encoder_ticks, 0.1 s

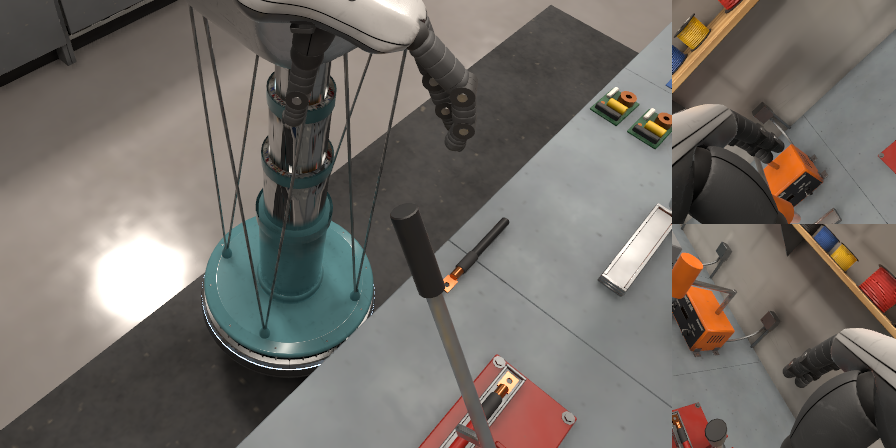R joints 15 73 18 120 91 -77 0, 395 -361 481, 18 10 -98, 85 49 21, 96, tips 15 -12 123, 21 104 125, 4 106 125. L joints 117 1 -82 92 79 -98 90, 403 -76 540, 0 0 -100, -100 0 0, 96, tips 15 12 123, 21 -106 124, 4 -106 125. Torso joints 554. Camera 572 -635 794, -34 48 -81, 73 67 9
2214,2878,2257,3414,3087,1168,2045,96,15,-12,123,21,104,125,4,106,125,3377,2055,1111,3091,2949,935,3069,96,15,12,123,21,-106,124,4,-106,125,554

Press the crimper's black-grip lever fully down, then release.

done
